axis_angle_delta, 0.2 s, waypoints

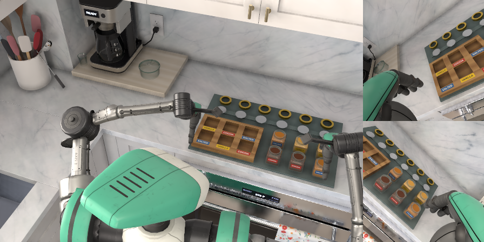R 360 -442 303, 0 0 -100, 100 0 0, 96, tips 15 -12 123, 21 106 124, 4 106 125, -13 107 122, -28 104 102. L 460 -22 262, 0 0 -100, -100 0 0, 96, tips 15 12 123, 21 -106 124, 4 -106 125, -13 -107 122, -28 -104 102. Base. Camera -500 -204 1258, 69 16 -70, 21 -98 -2

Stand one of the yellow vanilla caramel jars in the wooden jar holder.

right position: 0.0 0.0 0.0
left position: 0.0 0.0 0.0
